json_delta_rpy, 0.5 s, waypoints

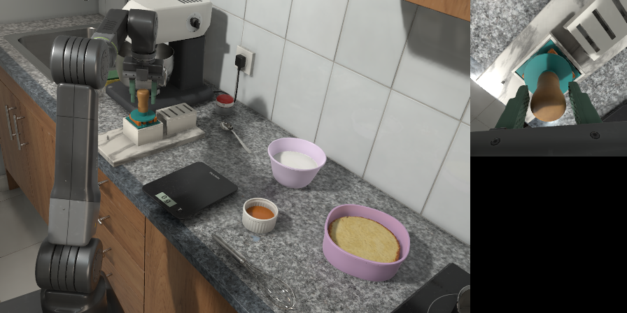R 402 413 150, 0 0 -100, 87 -49 0, 47. Base. Camera -104 -773 808, 49 68 -55, 84 -53 11

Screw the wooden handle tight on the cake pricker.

{"arm": {"position": {"x": 0.0, "y": 0.2, "z": -0.3}, "rotation": {"roll": 0.0, "pitch": 0.2, "yaw": 66.0}}, "base": {"forward": -0.1, "left": 0.0, "turn_left": 0.0}}
